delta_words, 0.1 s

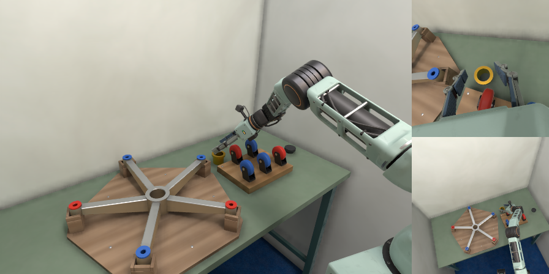R 69 557 1012, -66 69 29, 41 0 91, 78. Base. Camera 647, 1 46 89, 100 -1 0

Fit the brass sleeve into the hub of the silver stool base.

R left 1 away 1
